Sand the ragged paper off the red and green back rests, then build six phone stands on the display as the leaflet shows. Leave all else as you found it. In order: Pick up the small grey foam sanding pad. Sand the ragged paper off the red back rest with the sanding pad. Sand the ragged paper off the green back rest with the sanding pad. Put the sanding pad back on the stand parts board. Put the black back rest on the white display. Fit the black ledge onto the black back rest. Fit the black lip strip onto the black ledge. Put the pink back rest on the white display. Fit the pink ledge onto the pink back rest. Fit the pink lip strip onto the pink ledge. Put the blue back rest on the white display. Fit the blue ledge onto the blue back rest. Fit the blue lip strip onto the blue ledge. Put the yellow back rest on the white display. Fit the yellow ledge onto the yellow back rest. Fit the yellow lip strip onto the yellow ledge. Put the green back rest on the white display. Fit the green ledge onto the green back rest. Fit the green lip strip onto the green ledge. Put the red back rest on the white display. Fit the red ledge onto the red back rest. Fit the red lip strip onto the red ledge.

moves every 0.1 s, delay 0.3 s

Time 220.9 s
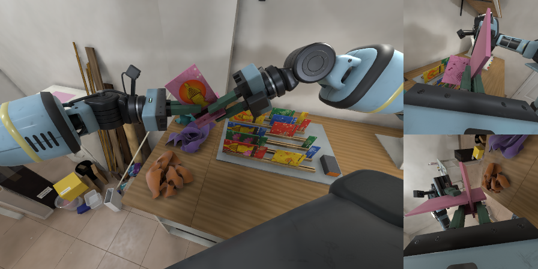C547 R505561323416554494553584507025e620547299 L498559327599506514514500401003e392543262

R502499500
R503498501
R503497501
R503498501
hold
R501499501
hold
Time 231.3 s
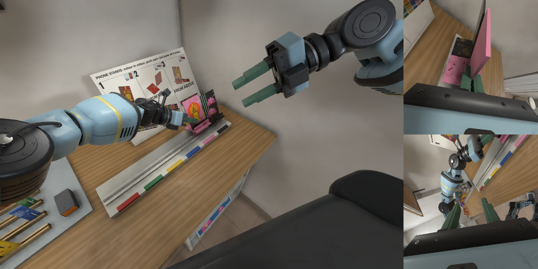C547 R519548324417555493554584508048e627543291 L492608367574554540564460435003e428547278

L500501499
hold
hold
L501502500499500499500
L501504499499500499523
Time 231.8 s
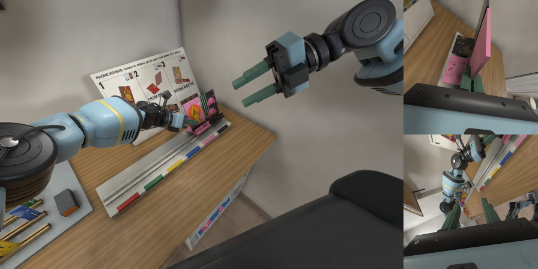C547 R519548324417555493554584508048e627543291 L493609366574554540565460435003e428547278

hold
hold
hold
L499499499
L492495496
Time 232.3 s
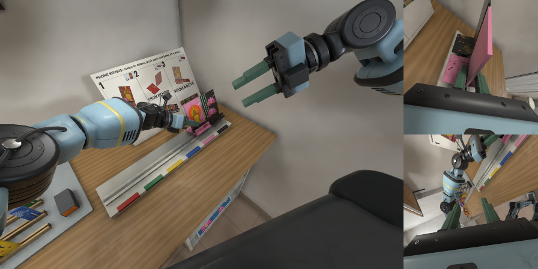C547 R519548324417555493554584508048e627543291 L493610366574554540564459435026e429548278

L484488492
L479484489
L478482488
L480478489
L484473491
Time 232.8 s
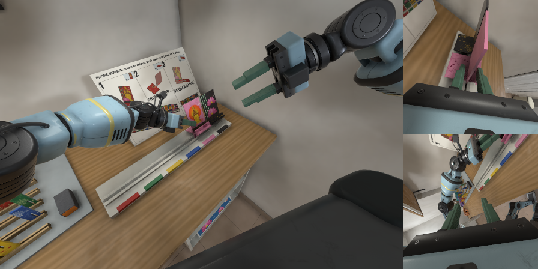C547 R519548324417555493554584508048e627543291 L487606363574554540564459436026e420543276

L489465494
L494458496
L496455497
L497459497
L497469496501501499500
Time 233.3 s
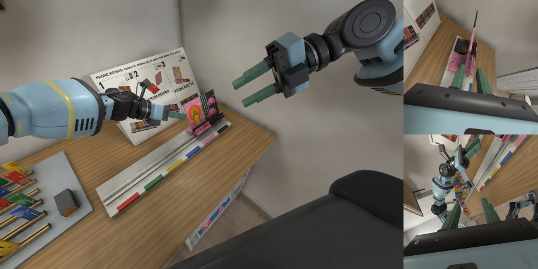C547 R519548324417555493554584508048e627543291 L479589358574553540564459436026e411528271

L498480496502502499500
L499490498502502499500
L500497499
hold
hold
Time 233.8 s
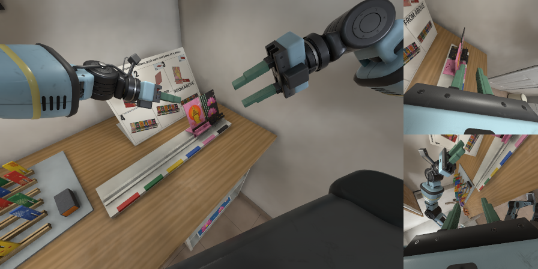C547 R519548324417555493554584508048e627543291 L478574357576552540563460433026e408519267

B500500501
B497503506
B493509516
B488515528
B484520539
B480524548
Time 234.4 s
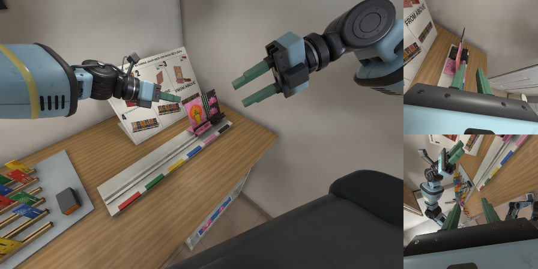C547 R519548324417555492554584508048e626543291 L477574356576552540563460433026e407519266

B476527555
B474530560
B472532564
B471533567
B471532567
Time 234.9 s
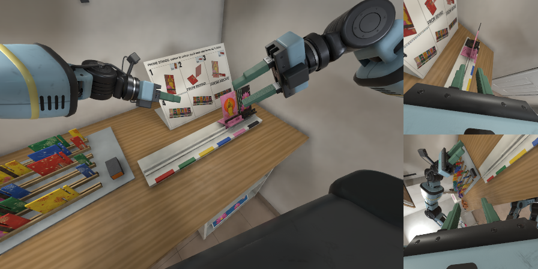C547 R519548324417555492554584508048e627543291 L477574357576552540563460433026e408519267

B473531563
B475529558
B478526552
B481521545
B485517535
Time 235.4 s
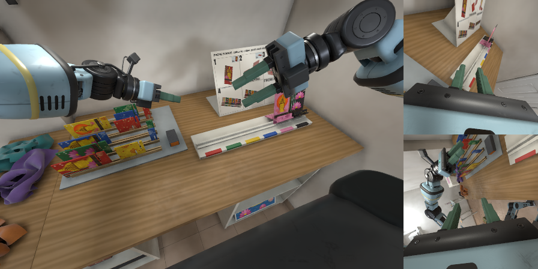C547 R519548324417555493554584508048e627543291 L478574357576552540562460433026e408519267

B490512524
B495506513
B501503507
B508506513
B516513528
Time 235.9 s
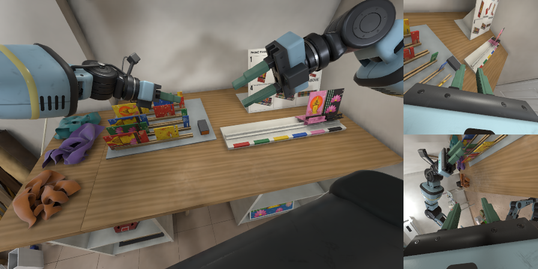C547 R519548324417555493554583508048e628543292 L478574357576551540562460433026e408520268

B524520543
B530526554
B535531562
B537533568
B538534571
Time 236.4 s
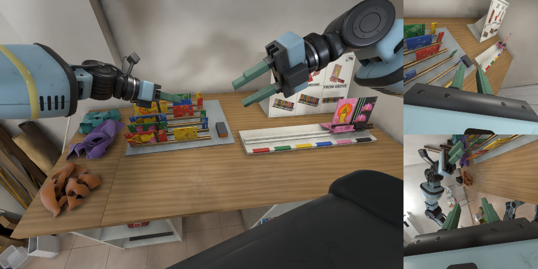C547 R519548324417555493554584508048e627543291 L477574357576552540563460433026e408519267

B537534569
B535532564
B531527557
B526522547
B518515533
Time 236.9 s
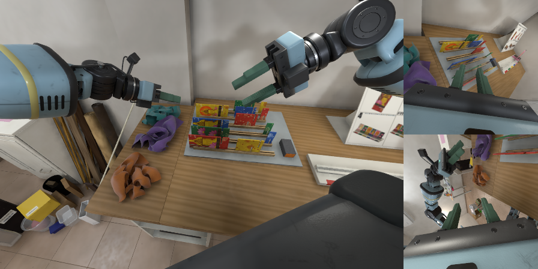C547 R519548324417555492554584508048e628543291 L478574357576552540562459433026e408519267

B510508519
hold
hold
hold
hold
